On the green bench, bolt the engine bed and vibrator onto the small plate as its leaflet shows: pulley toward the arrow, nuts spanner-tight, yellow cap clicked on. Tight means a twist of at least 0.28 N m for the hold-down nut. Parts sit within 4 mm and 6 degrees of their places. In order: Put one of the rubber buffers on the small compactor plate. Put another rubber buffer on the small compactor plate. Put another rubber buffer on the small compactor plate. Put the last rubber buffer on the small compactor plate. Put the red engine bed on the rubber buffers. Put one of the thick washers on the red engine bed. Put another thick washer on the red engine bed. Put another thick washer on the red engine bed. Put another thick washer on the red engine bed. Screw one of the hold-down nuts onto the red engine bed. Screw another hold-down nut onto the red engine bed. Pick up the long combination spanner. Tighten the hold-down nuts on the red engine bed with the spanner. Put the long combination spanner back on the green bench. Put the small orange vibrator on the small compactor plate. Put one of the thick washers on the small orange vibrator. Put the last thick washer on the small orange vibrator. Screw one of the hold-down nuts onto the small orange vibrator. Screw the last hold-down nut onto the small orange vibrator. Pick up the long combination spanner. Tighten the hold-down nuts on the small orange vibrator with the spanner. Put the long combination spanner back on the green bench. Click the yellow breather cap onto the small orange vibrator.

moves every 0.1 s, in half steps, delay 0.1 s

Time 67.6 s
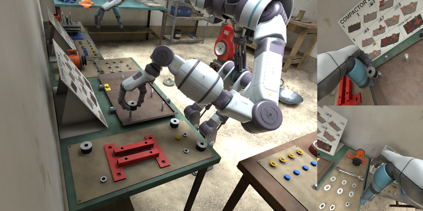C535 R431587585500600500405500469119t521486652i530630654m506630655e519539691 L485627431501600499592499540033t521473653i534418654m509421654e611608404

L501498503500498500500
L499496506
L497496510499498502500
L497496510501496503500
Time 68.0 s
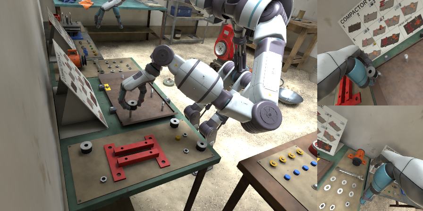C535 R431587585500600500405500469119t521486652i530630654m506630655e519539691 L485626432501600499591499541033t522473653i533418654m509421654e610608404

L496498511
L496500511
L496502511
L497502510
